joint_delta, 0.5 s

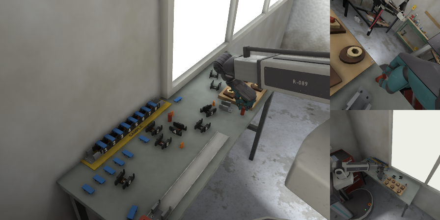R joints 7 71 102 -23 -100 141, 510 -140 40, 0 1 -100, -83 -56 0, 0, tips 15 35 122, 16 61 122, 6 32 76, -8 29 69, -16 31 59. Torso joints 689. Base. Camera -45 686 761, 64 -46 -62, -59 -81 0

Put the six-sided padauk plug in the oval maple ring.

R539561503514455509500t502511496i502489497m501500495r500500495l500500498 B500500500
